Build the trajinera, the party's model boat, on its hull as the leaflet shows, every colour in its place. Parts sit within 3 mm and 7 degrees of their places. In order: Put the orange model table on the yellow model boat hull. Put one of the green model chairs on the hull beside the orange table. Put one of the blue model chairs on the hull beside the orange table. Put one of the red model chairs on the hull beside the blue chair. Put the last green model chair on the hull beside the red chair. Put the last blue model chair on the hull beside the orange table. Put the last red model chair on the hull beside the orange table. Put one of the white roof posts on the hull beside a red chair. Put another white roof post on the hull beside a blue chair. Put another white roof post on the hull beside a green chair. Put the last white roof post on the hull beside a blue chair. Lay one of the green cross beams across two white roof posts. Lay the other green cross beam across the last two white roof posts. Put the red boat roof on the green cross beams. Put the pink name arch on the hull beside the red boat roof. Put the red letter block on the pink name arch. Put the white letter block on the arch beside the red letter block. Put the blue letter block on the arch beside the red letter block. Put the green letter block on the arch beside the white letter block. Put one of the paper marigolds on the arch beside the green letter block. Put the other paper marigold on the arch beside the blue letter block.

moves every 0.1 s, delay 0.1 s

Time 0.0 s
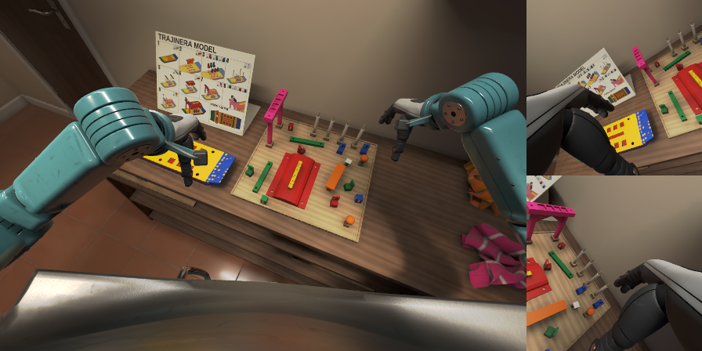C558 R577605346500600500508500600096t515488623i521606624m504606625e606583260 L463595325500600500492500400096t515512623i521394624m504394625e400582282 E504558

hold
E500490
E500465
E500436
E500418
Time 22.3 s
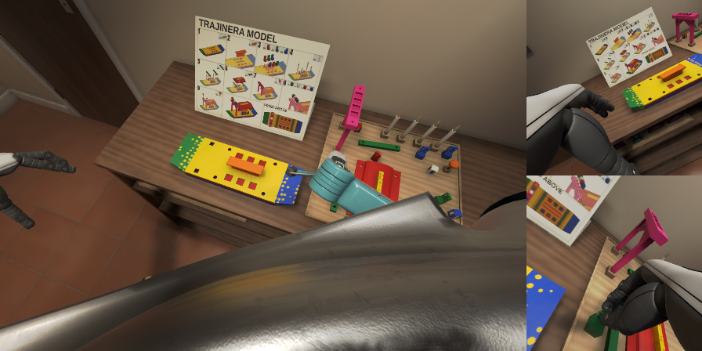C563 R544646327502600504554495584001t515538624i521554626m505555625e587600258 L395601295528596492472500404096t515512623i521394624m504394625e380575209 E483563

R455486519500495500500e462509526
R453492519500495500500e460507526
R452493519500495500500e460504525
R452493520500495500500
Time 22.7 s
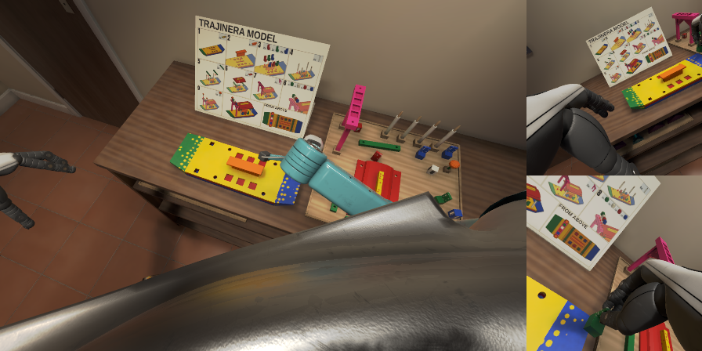C563 R526639335502600504549495587001t515538624i520554626m504555625e573603269 L395601295528596492472500404096t515512623i521394624m504394625e380575208 E483563

R452493520500494500500
R452493520500494500500
R453493520500495501500
R457500518500495501500
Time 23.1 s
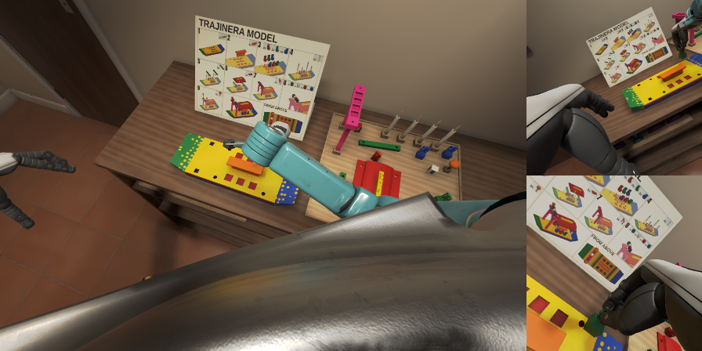C563 R506636343503600504541495591001t515538624i520554626m504555625e555602279 L395601295528596492472500404096t515512623i521394624m504394625e380575208 E483563

R463513515500496501500
R474523510501497500500
R488526505
R498521501
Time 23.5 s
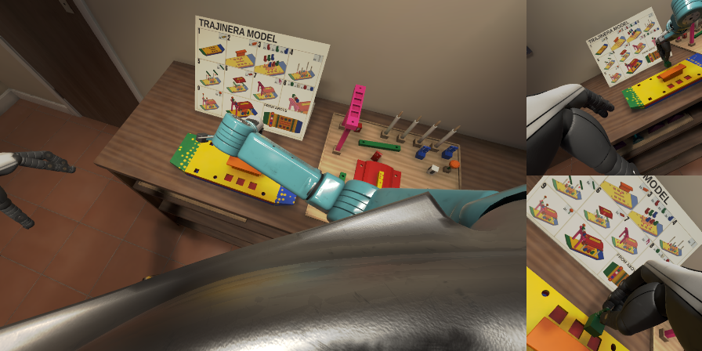C563 R491640350502600504536495593001t515538624i520554626m504555625e542599284 L395601295528596492472500404096t515512623i521394624m504394625e380575208 E483563

R500511500500500501500
hold
hold
hold
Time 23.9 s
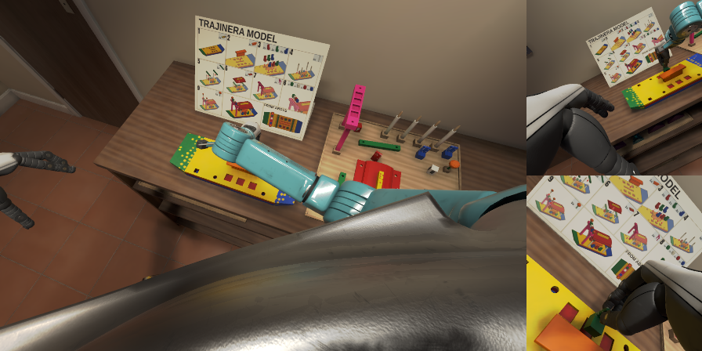C563 R490646350502600505536495593001t515538624i520554626m504555625e541599284 L395601295528596492472500404096t515512623i521394624m504394625e380575208 E483563

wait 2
R500501500500500498500
R499501500499501497500
R499501500499501497500
R499502500500501498500
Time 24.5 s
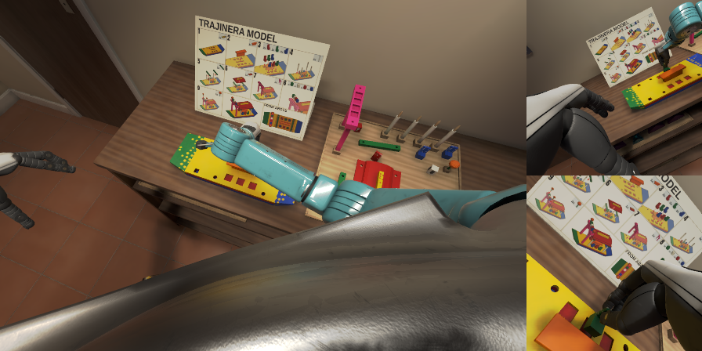C563 R490646350504600504536495593001t515538624i520554626m504555625e540599284 L395601295528596492472500404096t515512623i521394624m504394625e380575208 E483563

R499503500
R500504500500500499500
R500505500
R500505500e501499503
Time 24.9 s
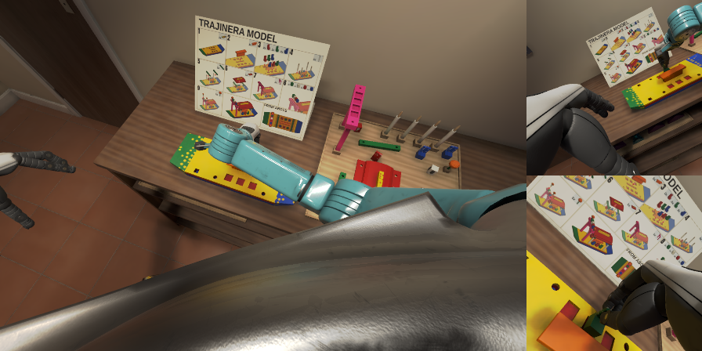C563 R490648350506600504537494593001t515538624i520554626m504555625e539598284 L395601295528596492472500404096t515512623i521394624m504394625e380575208 E483563

R500505500
R501504501
R500503500
hold
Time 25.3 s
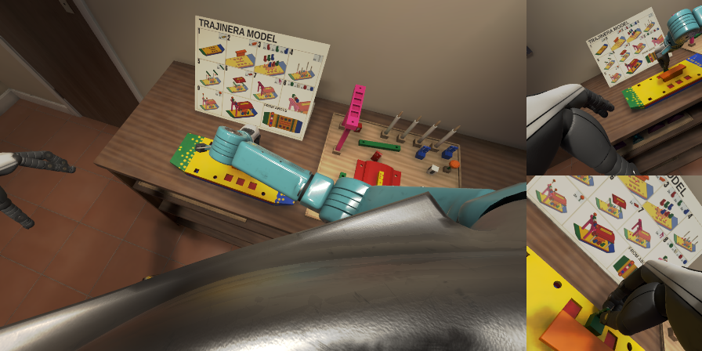C563 R490649350507600504537494593001t515538624i520554626m504555625e539598285 L395601295528596492472500404096t515512623i521394624m504394625e380575208 E483563

hold
Rt501509497i500492497m500497499
Rt500503499i500497499m500499500
Rt500499500i500501500m500501500
Rt500499500i500501500m500501500
Rt500498500i500502500m500502500
R500500500t500498500i500502500m500503500
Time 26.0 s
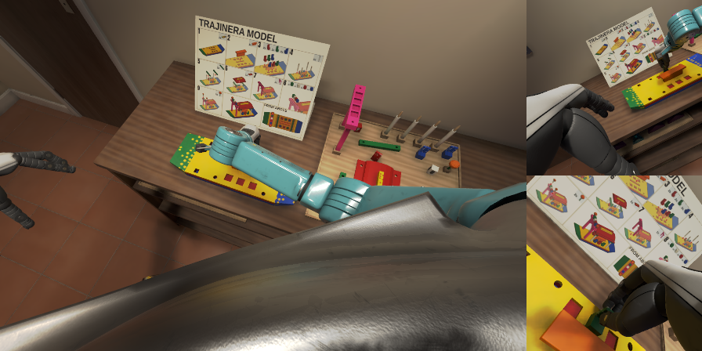C563 R490650350507600504537494593005t515537624i521556626m504557625e539598285 L395601295528596492472500404096t515512623i521394624m504394625e380575208 E483563

Rt500494500i499507500m500506500
Rt500495500i500507500
Ri500505500
hold
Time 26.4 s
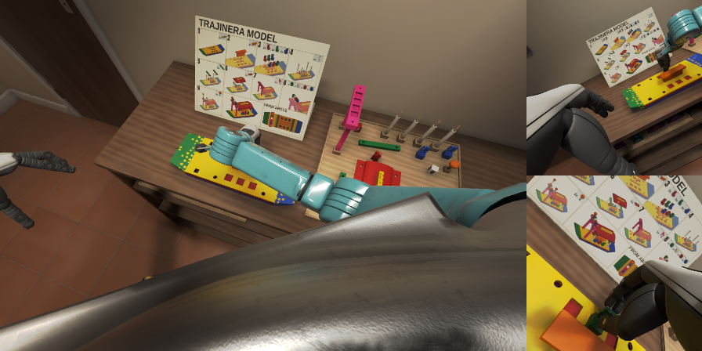C563 R490650350507600504537494593016t515532624i520562626m504562625e539598285 L395601295528596492472500404096t515512623i521394624m504394625e380575208 E483563

hold
Ri501500500
R500497500
R502488499500501500500
R508479498500503501500
R524481495500508502500
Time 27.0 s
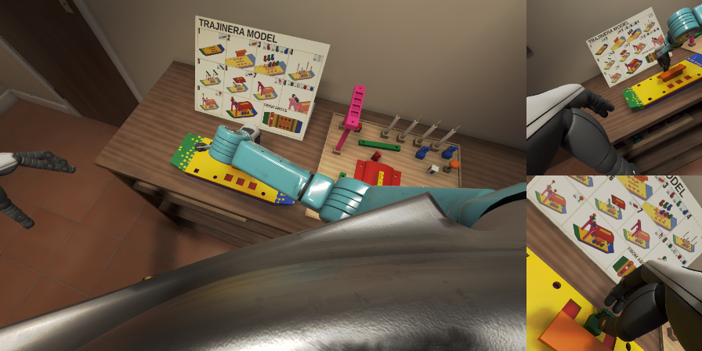C563 R490648350507600504537494593017t515531624i521563626m504563625e539598285 L395601295528596492472500404096t515512623i521394624m504394625e380575208 E483563

R541489492501514502500
R551497490501517502500
R554500490501518502500
R554501491501518502500e531506486
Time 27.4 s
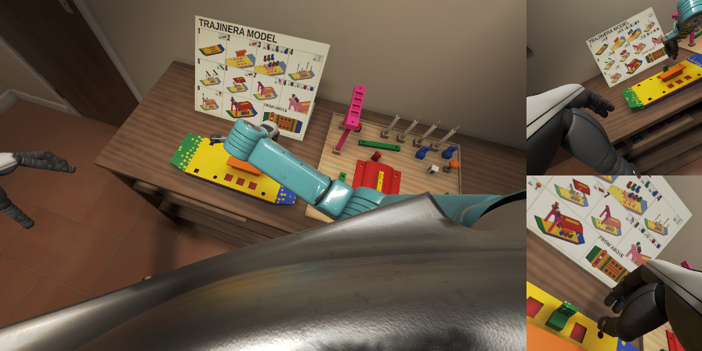C563 R504642347504600504553495585017t515531624i521563626m504563625e549602280 L395601295528596492472500404096t515512623i521394624m504394625e380575208 E483563

R554500493501519502500e530504487
R554500494502519502500e527503486
R554501495502518501500e525502485
R554501496502518501500e524501487
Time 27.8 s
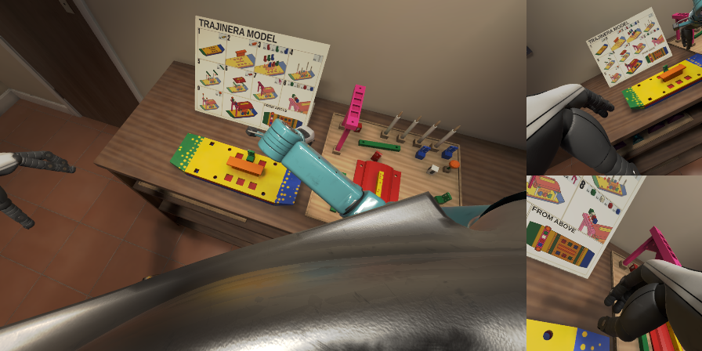C563 R527642344501600505574496567017t515531624i521563626m504563625e561604274 L395601295529596492472500404096t515512623i521394624m504394625e380575208 E483563

R555500497502519501500e523499488
R555500498502519501500e522498489
R554501499502518501500
R554501501502518501500
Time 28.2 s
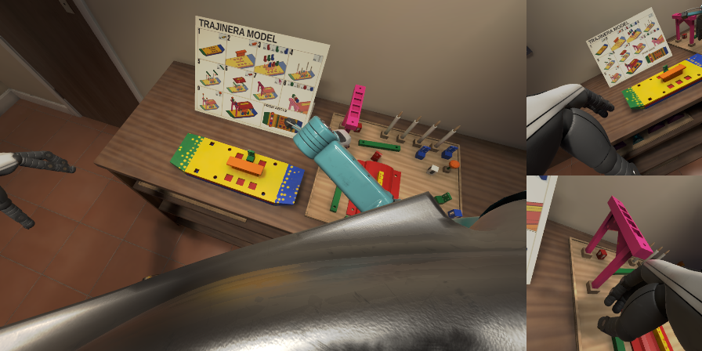C563 R550643342501600508589496545017t515531624i521563626m504563625e571604268 L395601295528596492472500404096t515512623i521394624m504394625e380575208 E483563

R554500502502518501500
R554500503503518501500
R554501504503518500500e515496501
R554501506503518500500e514495505
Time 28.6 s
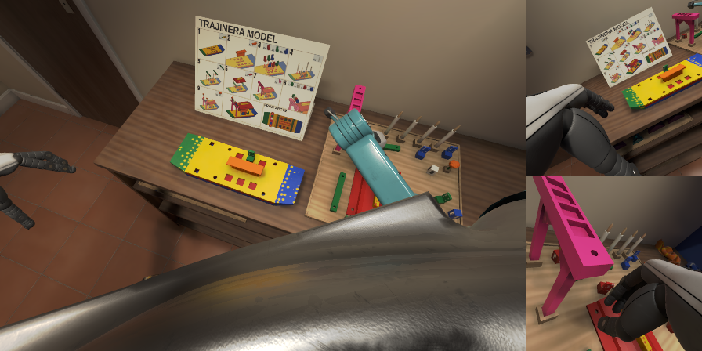C563 R573643343501599511598497520017t515531624i521563626m504563625e578603265 L395601295529596492472500404096t515512623i521394624m504394625e380575208 E483563

R553500507503518500500e511495508
R553500508503518500500e509494511
R553500509502518500500e509493514
R553500511503518499500e508492518
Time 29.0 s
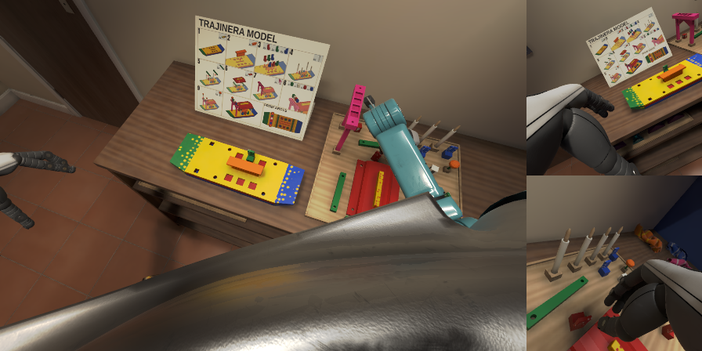C563 R596643345504599515600497494017t515531624i521563626m504563625e583600268 L395601295528596492472500404096t515512623i521394624m504394625e380575208 E483563

R552500512503518499500e507491522
R552500513503518499500e507489525
R550502513503516499500e507487528
R539508511502513499500e504488525
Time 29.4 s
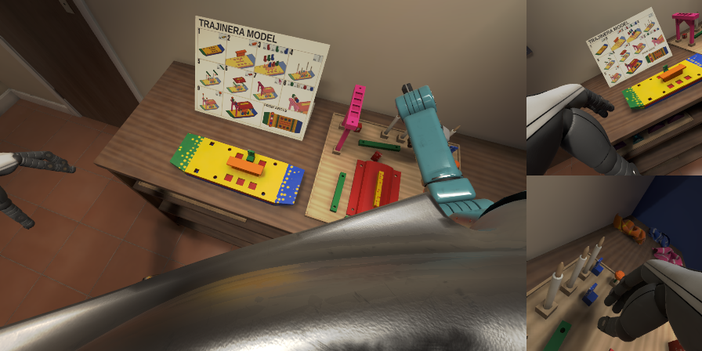C563 R618643350508598517595497468017t515531624i521563626m504563625e586596277 L395601295528596492472500404096t515512623i521394624m504394625e380575208 E483563

R527512507501509499500
R513509504
R504503501501501499500
hold
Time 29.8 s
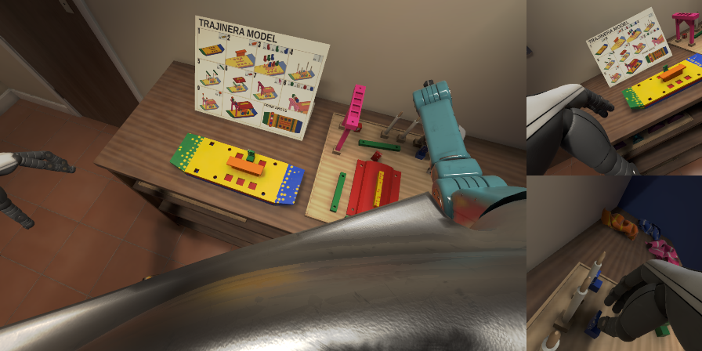C563 R631647353511598517589497455017t515531624i521563626m504563625e587592285 L395601295528596492472500404096t515512623i521394624m504394625e380575208 E483563

R499500500500500500500
R500500500
hold
R500500500t500495500i500505500m500505500
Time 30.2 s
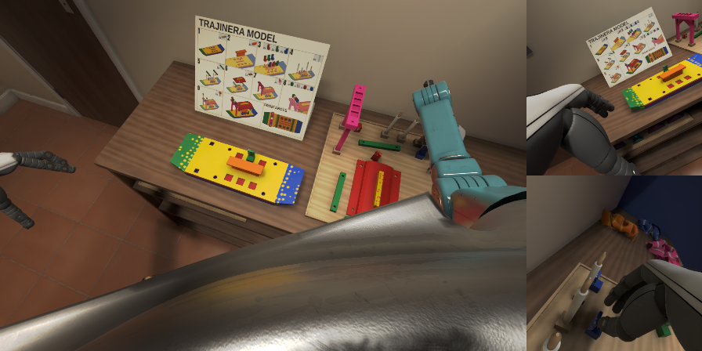C563 R631647353512598517589497455017t515531624i521563626m504563625e587592285 L395601295528596492472500404096t515512623i521394624m504394625e380575208 E483563

Rt500491500i500509500m500509500
R499501501
hold
R500507501
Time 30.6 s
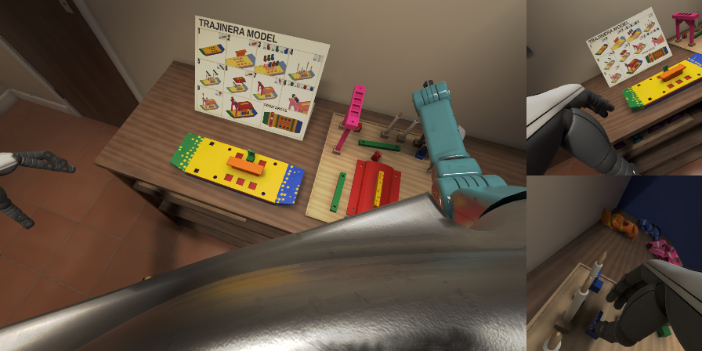C563 R631647353512598517589497455033t515523624i521571626m504571625e587592285 L395601295528596492472500404096t515512623i521394624m504394625e380575208 E483563

R500517501
R500525501
R500527500
R500521500
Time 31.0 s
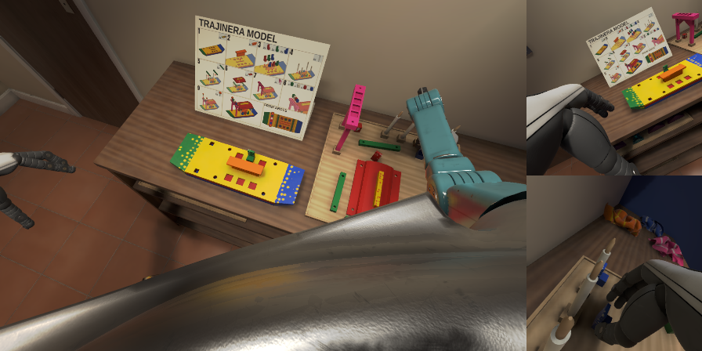C563 R631655354512598517589497455035t515522624i521572626m504572625e586592287 L395601295528596492472500404096t515512623i521394624m504394625e380575208 E483563

R499510500
hold
hold
hold
Rt500505500i500494500m500495500
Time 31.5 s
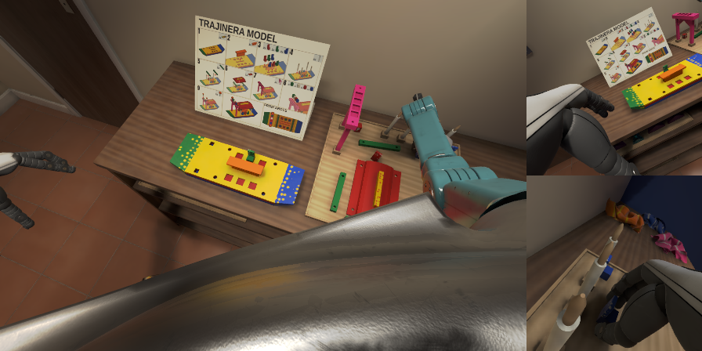C563 R631658354512598517589497455035t515522624i521572626m504572625e584592289 L395601295528596492472500404096t515512623i521394624m504394625e380575208 E483563

hold
Rt500505500i500493500m500495500
Rt500504500i500493500m500495500
Rt500504500i500493500m500495500
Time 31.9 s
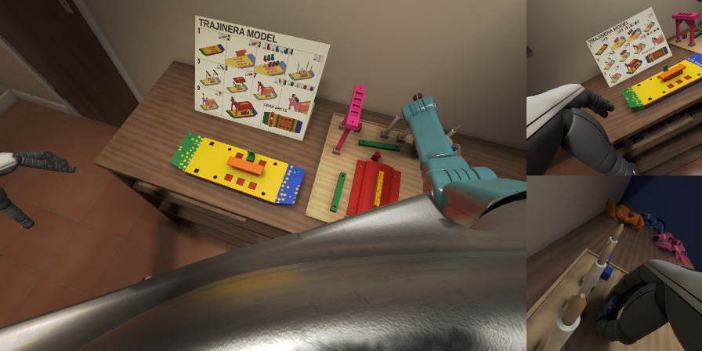C563 R631658354512598517589497455024t515527624i521565626m504566625e584592289 L395601295528596492472500404096t515512623i521394624m504394625e380575208 E483563

Rt500504500i500493500m500495500
Rt500499500i500498499m500494500
Rt500504499i499495498m500499499
Rt501510497i499493497m500499498
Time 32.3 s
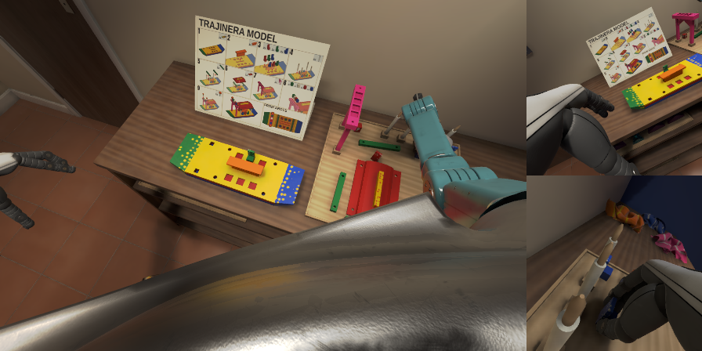C563 R631658354512598517589497455020t515527625i522561626m504561626e584592289 L395601295528596492472500404096t515512623i521394624m504394625e380575208 E483563

Rt501516496i499491497m500498498
R498492499500499500500
R495476498500497500500
R487470494500492500500m500496499
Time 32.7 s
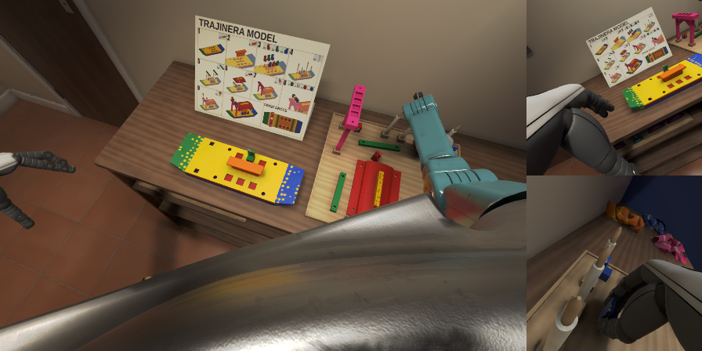C563 R630656353512598517590497456018t514529624i521561626m504562625e584592288 L395601295528596492472500404096t515512623i521394624m504394625e380575208 E483563

R477475491500486500500
R469485487500481500500
R467493487500480500500e507508464
R467498487499480500500
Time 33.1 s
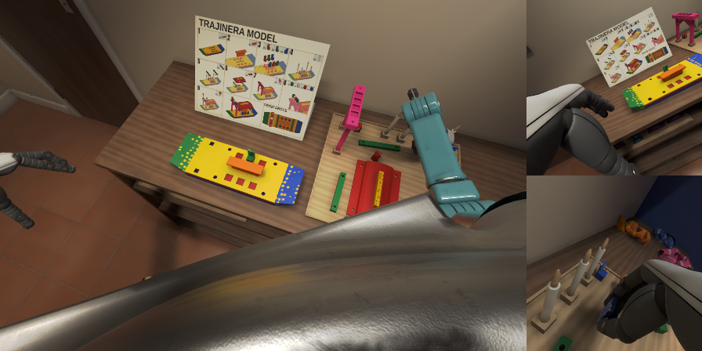C563 R620647350508598520597497476018t514529624i521561626m504562625e587597275 L395601295528596492472500404096t515512623i521394624m504394625e380575208 E483563

R467499488499480500500
R467499488500480501500
R467498489500480501500
R468498490500480500500
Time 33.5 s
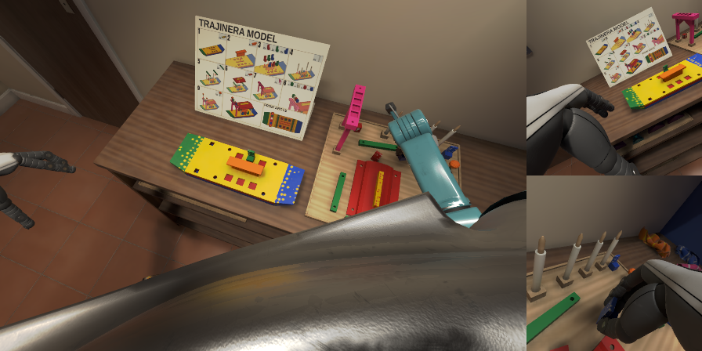C563 R606646345502598521600497505018t514529624i521561626m504562625e589599262 L395601295528596492472500404096t515512623i521394624m504394625e380575208 E483563

R468499490500480500500e509496480
R468499490500481500500e510495482
R467499491500481501500
R467499492500480501500
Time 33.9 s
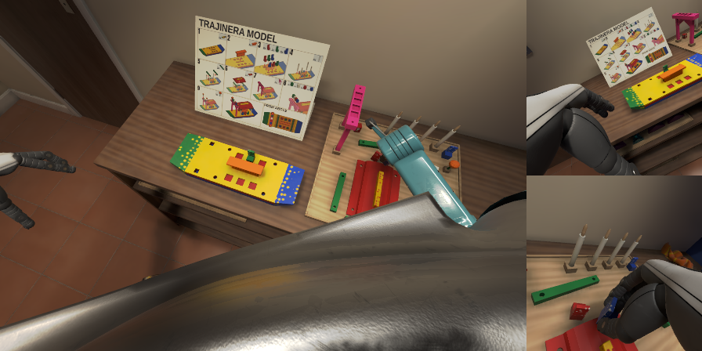C563 R592645341496598521594497533018t514529624i521561626m504562625e592597253 L395601295528596492472500404096t515512623i521394624m504394625e380575208 E483563

R467498492500480500500
R468498492500480500500
R468498492500480501500e510493494
R467498493500480501500e511493497
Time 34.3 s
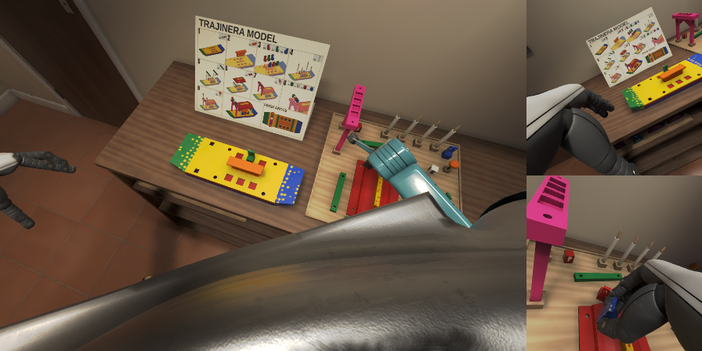C563 R578645337490598519581497559018t514529624i521561626m504562625e594596248 L395601295528596492472500404096t515512623i521394624m504394625e380575208 E483563

R467498493500480500500
R467499494500480500500
R467499494500480500500
R467498495500480501500
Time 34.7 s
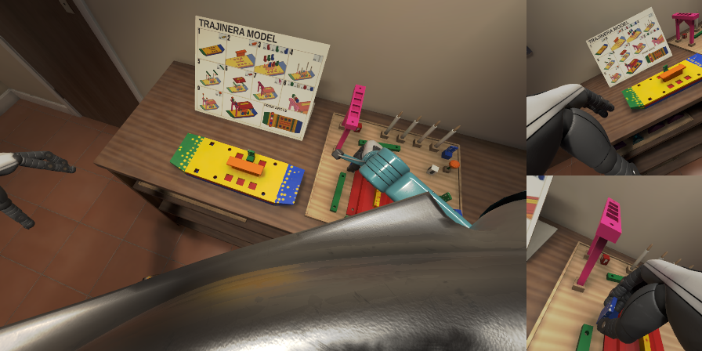C563 R563644334486598515560497580018t514529624i521561626m504562625e598594247 L395601295528596492472500404096t515512623i521394624m504394625e380575208 E483563

R467498495500480501500
R467498496500480500500e506496512
R467498496500480500500e505497515
R467498496499481500500e503498515
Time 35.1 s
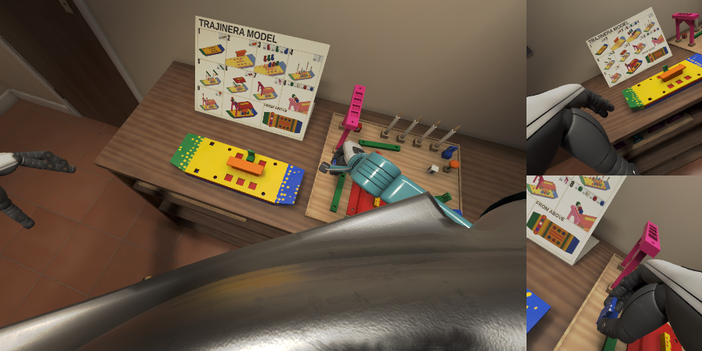C563 R549643332482598510535497594018t514529624i521561626m504562625e600592250 L395601295528596492472500404096t515512623i521394624m504394625e380575208 E483563

R467498497499481501500
R467498497500480501500
R467499497500480500500
R466498498500480500500
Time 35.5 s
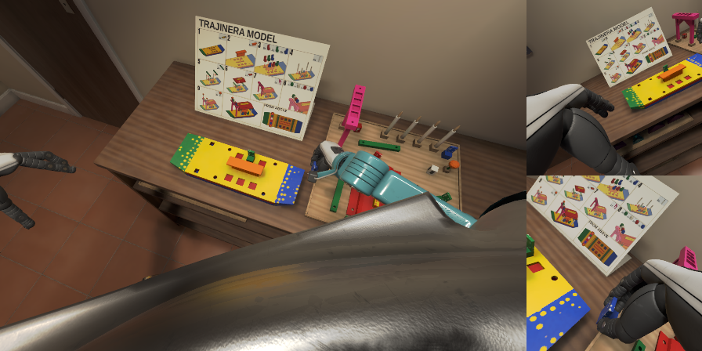C563 R535643331480598504507497600018t514529624i521561626m504562625e600592257 L395601295528596492472500404096t515512623i521394624m504394625e380575208 E483563

R466498499500480501500
R466498499500480501500
R467498499500480500500
R466498499500480500500
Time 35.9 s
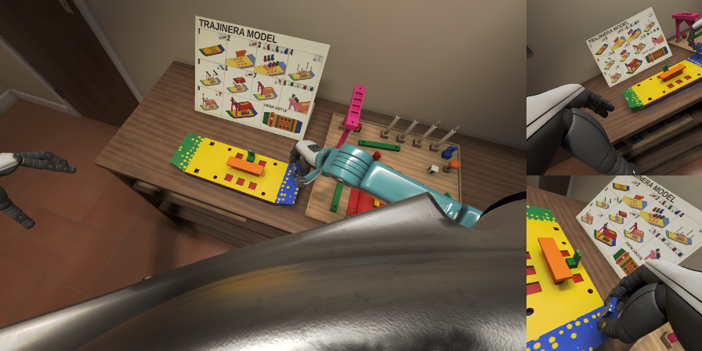C563 R521642330479598498478497597018t514529624i521561626m504562625e598593265 L395601295528596492472500404096t515512623i521394624m504394625e380575208 E483563

R466498500499480500500
R466498500499480501500
R466498500500480501500
R466498501500481501500
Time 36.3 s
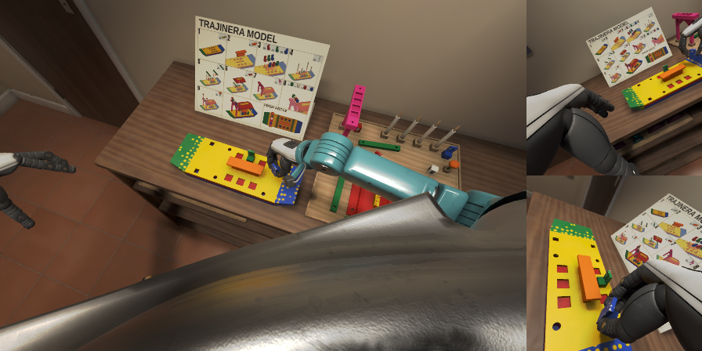C563 R506641330481598492450498587018t514529624i521561626m504562625e593593276 L395601295528596492472500404096t515512623i521394624m504394625e380575208 E483563

R466497501500481500500
R466497502500480500500
R466498502500480500500
R466498502500480500500
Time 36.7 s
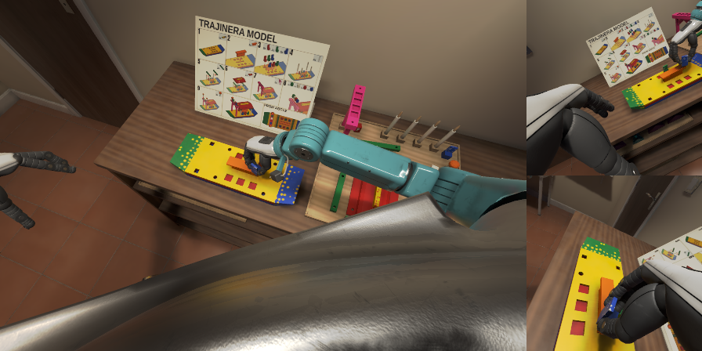C563 R492640331484598487428497569018t514529624i521561626m504562625e585592287 L395601295528596492472500404096t515512623i521394624m504394625e380575208 E483563

R466499502500480501500
R466504503500481501500
R467514503500482500500
R475523502500485500500
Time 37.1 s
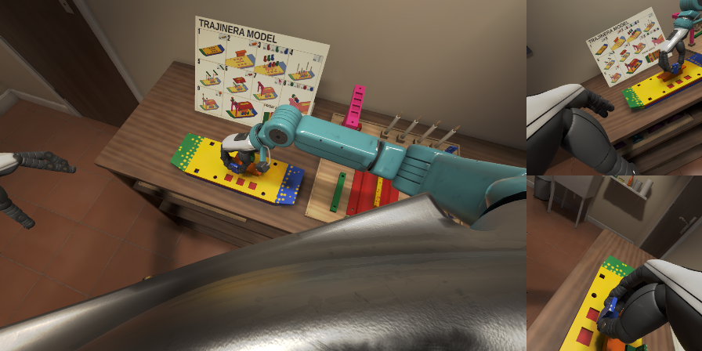C563 R478641331488598483411497546018t514529624i521561626m504562625e573590298 L395601295528596492472500404096t515512623i521394624m504394625e380575208 E483563

R486528501500492500500
R496523500500497500500
R499511500
R500503500
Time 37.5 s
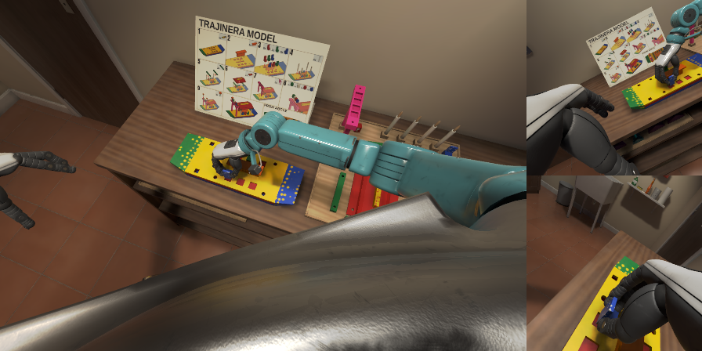C563 R473651332490598481407498536018t514529624i521561626m504562625e562590301 L395601295528596492472500404096t515512623i521394624m504394625e380575208 E483563

hold
hold
R500500500500503500500
R499501499499504500500
R498502499499504499500
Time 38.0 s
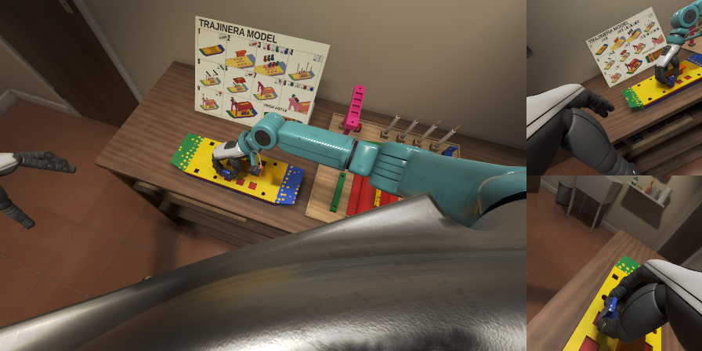C563 R473651332490598482407498537018t514529624i521561626m504562625e562590300 L395601295528596492472500404096t515512623i521394624m504394625e380575208 E483563

R498502500500503499500
R499503500500502500500
R500503500t503514496
R501504500
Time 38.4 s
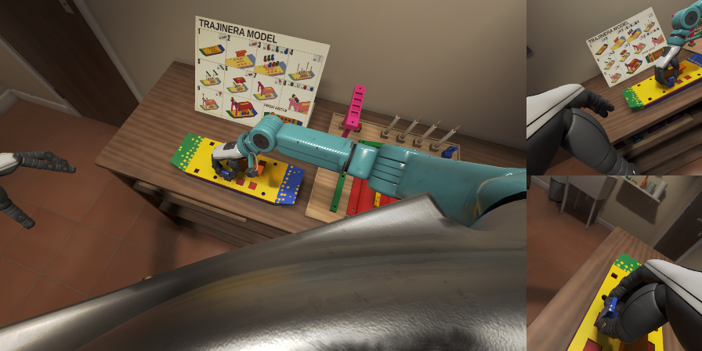C563 R472652332490598481409498541018t514529624i521561626m504562625e562591299 L395601295528596492472500404096t515512623i521394624m504394625e380575208 E483563

R500505500
R500505500
R500505500
hold
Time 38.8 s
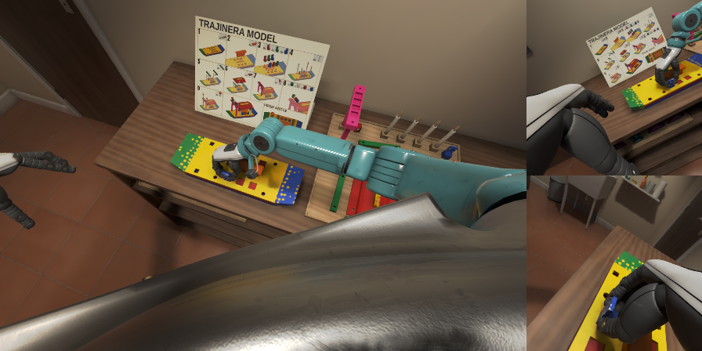C563 R472654332490598481409498542017t515529624i521561626m504562625e561591299 L395601295528596492472500404096t515512623i521394624m504394625e380575208 E483563

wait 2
Rt500507498i500496499m500498499
Rt499500500i500499500m500499500
R500500500t500499500i500501500m500501500
Rt500499500i500502500m500502500
Rt500498500i500502500m500503500
Rt500498500i500503500m500503500
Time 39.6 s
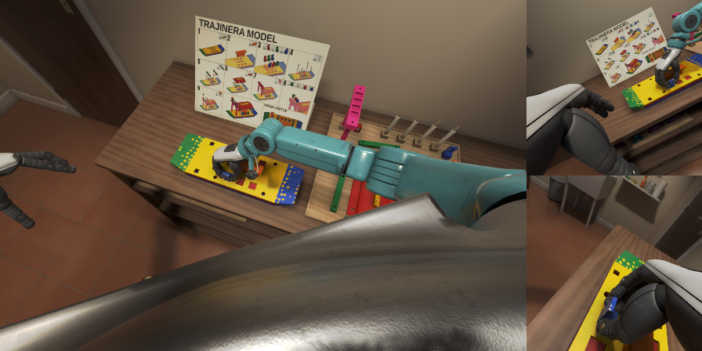C563 R472655332490598481409498542021t515527624i521563626m504563625e561592299 L395601295528596492472500404096t515512623i521394624m504394625e380575208 E483563

Rt500495500i500508500m500506500
Rt500497500
Ri500505500
hold
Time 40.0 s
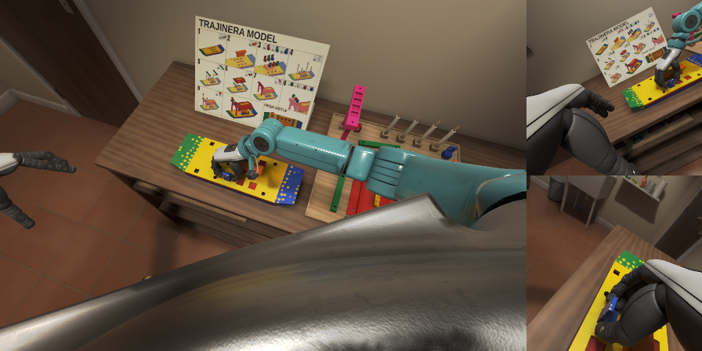C563 R472655332490598481409498542031t515523624i521570626m504569625e561592299 L395601295528596492472500404096t515512623i521394624m504394625e380575208 E483563

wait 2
R500493500
R500482500
R502474500500501500500
R506471498500502500500
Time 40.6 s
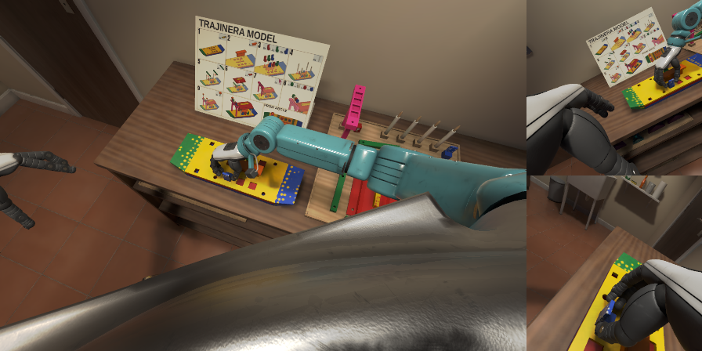C563 R472651332490598481409498541032t515523624i521571626m504570625e562591299 L395601295528596492472500404096t515512623i521394624m504394625e380575208 E483563

R517476494500506500500
R533487488500513500500
R545496484500518500500
R549500483500519500500e549502470
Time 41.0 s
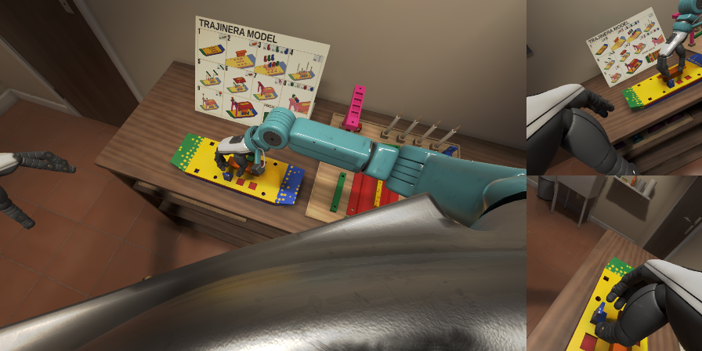C563 R479642329488598483414498550032t515523624i521571626m504570625e572591297 L395601295529596492472500404096t515512623i521394624m504394625e380575208 E483563

R549500484500519500500
R548501486500519500500
R547501488500519500500
R546501490500519500500
